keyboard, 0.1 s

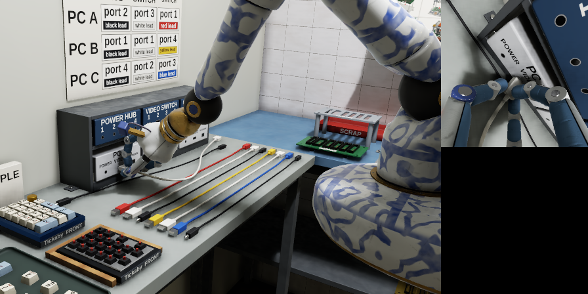R -183 340 930, -64 67 39, 19 -36 91, 12, tips 0 -19 146, 5 2 138, -16 8 147. Base. Camera 383, 2 29 96, 100 -6 0

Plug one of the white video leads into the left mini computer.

> z2 thumb 0 -1 0 index 1 1 0 middle -1 1 0
